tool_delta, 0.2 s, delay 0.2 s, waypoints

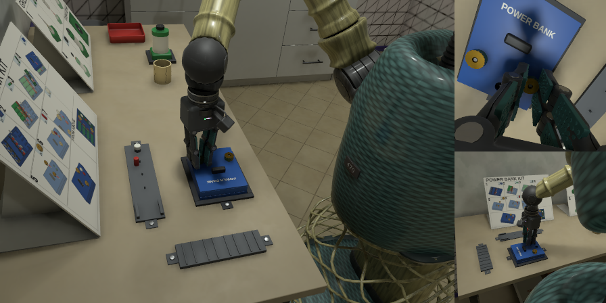R -12 554 677, 0 100 -1, -89 0 -46, 17. Camera 609, 6 62 78, 100 -9 0

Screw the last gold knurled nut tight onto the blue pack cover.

R500500501500499511483
